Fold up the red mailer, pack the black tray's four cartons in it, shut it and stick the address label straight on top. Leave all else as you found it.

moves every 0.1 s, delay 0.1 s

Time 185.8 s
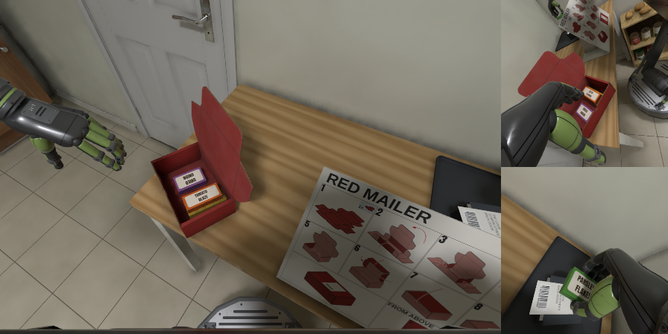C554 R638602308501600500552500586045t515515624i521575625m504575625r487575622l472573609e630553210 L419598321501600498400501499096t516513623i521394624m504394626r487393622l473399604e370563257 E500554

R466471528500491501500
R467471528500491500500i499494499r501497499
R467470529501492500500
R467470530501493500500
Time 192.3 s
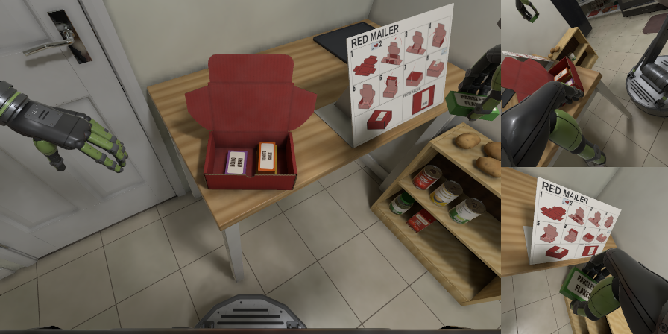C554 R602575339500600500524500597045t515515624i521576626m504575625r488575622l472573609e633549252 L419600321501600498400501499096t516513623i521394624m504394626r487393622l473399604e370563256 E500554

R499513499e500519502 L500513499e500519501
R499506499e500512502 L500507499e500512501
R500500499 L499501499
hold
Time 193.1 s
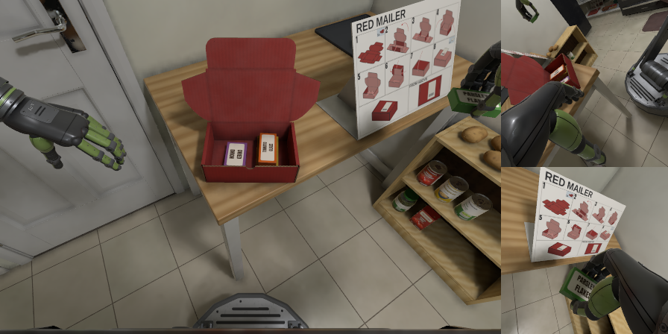C554 R602573339500600500524500597045t515515624i521576626m504575625r488575622l472573609e633548252 L419598321501600498400501499096t516513623i521394624m504394626r487393622l473399604e370562257 E500554

R456510504500497500500 L518494516492485494500t500492502i500501500m500501499
R456510504500497500500 L517494516492485494500t500495501i500503501m500503500r500503500l500502501
R456510504500497500500t499512499i500493499 L516494515492485494500t500496501i500503501m500501501r500503500
R457510503500497500500 L516494515492485494500t500493501i500506501m500503500r500505500l500502501
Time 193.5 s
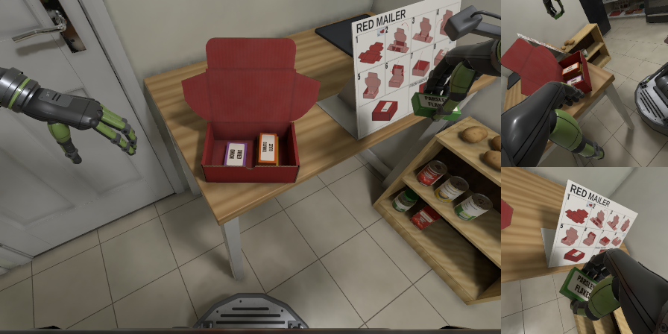C554 R584578341500600500520500598045t515515624i521576626m504575625r488575622l472573609e630548262 L427596327510599488403508478093t515505625i521397625m504397625r488398622l472401605e372566263 E500554

R457510503500496500500e487498529 L515494515492485494500t500498500i500504500m500505500
R458511503500496500500e485498529 L514494515493485494500t500499499i500502499r500504500l500502501
R458511503500497500500e483499530 L513494516493485494500t500500499i500502499m500505500r500503500
R457511503500497500500e479500532 L513495516492485494500t500498500i500504500m500505500r500504500l500503501
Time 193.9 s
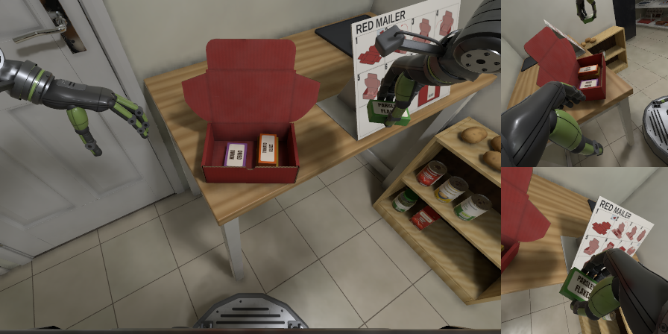C554 R565583343500600500515500599045t514515625i521575626m504575625r488575622l472573609e624548275 L434594334523595480412512455083t515501625i521404626m504402625r488404622l472404607e374568267 E500554

R457510503501497501500 L512494517492484494500t500496500i500505500m500505500r500504500
R458512503500497501500 L511494516492485494500t500498500i500502500m500500499r500505500l500503501
R458512503500497500500 L510493516492485494500t500493500i500503500m500501500r500504500l500503501
R458511503 L509494517492485495500t500496500i500505500m500505500r500505500l500505501
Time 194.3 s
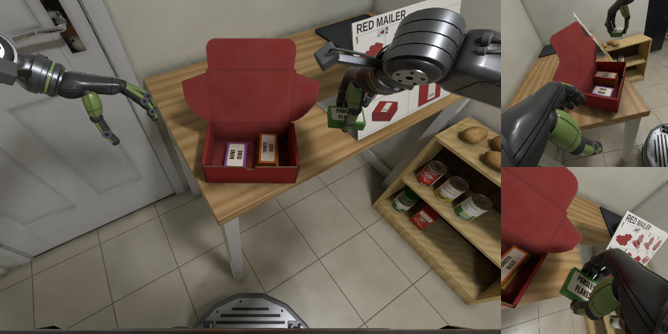C554 R546588344500600500510501599045t514515625i521575626m504575625r488575622l472573609e614549289 L440592341537589475426512434075t515498625i521409625m504407625r488409622l472407608e377569271 E500554

R458511503501498500500 L508494517492485495500t500496500
R459512504501497500500e468503524 L508493517492485494500t500497500i500505500m500505500r500505500l500504501
R459513503e465503523 L508494518492485494500t500497500i500504500m500505500
R459512503500498501500e464505521 L508494518493485494500t500497500i500505500m500505500r500505500l500504500
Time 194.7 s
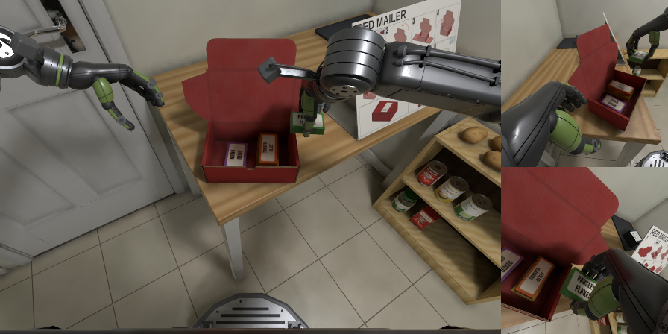C554 R527594346500600500507500600045t514515625i521575626m504575625r488575622l472573609e600551301 L444589349551582474444509418065t515493625i521414625m504412625r488414622l472413609e379570274 E500554

R459512503500498501500 L508493519493485494500t500497500i500504500m500505500
R459512503500498500500 L507493519492484495500t500497500i500505500m500505500r500505500l500504500
R459513503500498500500 L507493519492485495500t500496500m500505500l500503500
R459513503501498500500 L507493519492485494500t500496500i500505500m500505500r500505500l500505500
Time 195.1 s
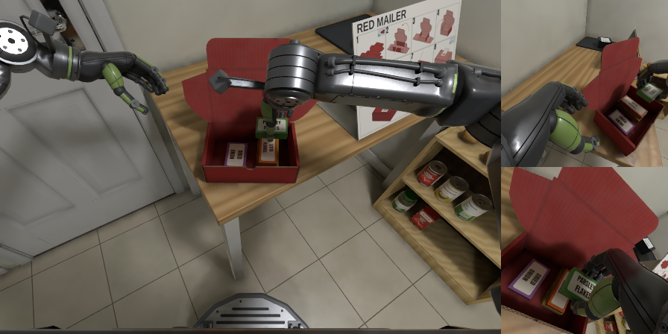C554 R509600348500600499504501600045t514515625i521575626m504575625r488575622l472573609e584553309 L447587358563574478465502406055t515490625i521420625m504419625r488420622l472417609e381570278 E500554

R459513503501498501500e460505510 L506493520492485494500t500496500m500504500
R462512502500498501500 L505493520492485494500t500496500i500505500m500505500r500505500l500505500e506496510
R478507501 L504493520492484494500t500495500m500504500r500503500l500503500
R494501500501499500500 L504492519493485495500t500495500
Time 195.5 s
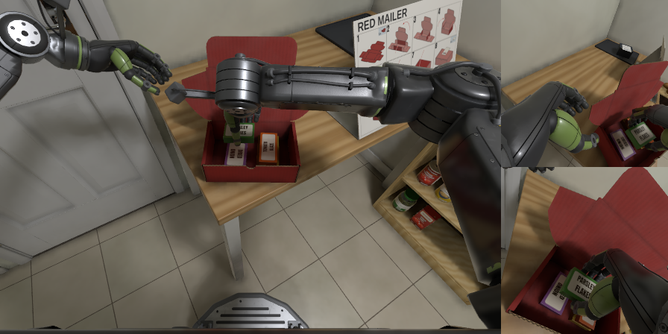C554 R491605349500600499501501600045t514515625i521575626m504575625r488575622l472573609e568555314 L450584368574566485487492401044t515485625i520425625m504425625r488425622l472423609e384568282 E500554

L504496511495491497500t500499500m500501500
Lt500495499i500503500m500502500
Rt501512498i500494499r499498500 Lt500499500i501500500m499500500
Lt500499500m500499500
